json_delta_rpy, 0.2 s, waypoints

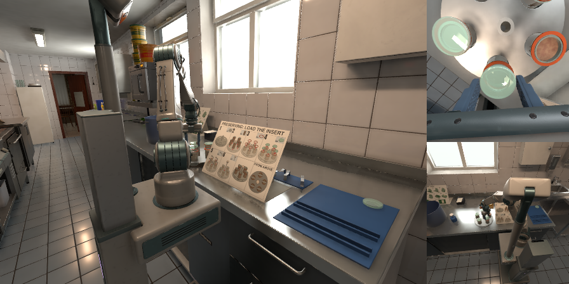R 359 344 131, 0 0 -100, 75 -66 0, 57. Base. Camera -233 -610 429, 59 76 -25, 79 -62 -3

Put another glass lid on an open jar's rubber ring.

{"arm": {"position": {"x": 1.2, "y": 1.0, "z": -8.1}, "grip": 0.45}, "base": {"forward": 0.0, "left": 0.1, "turn_left": 0.0}}
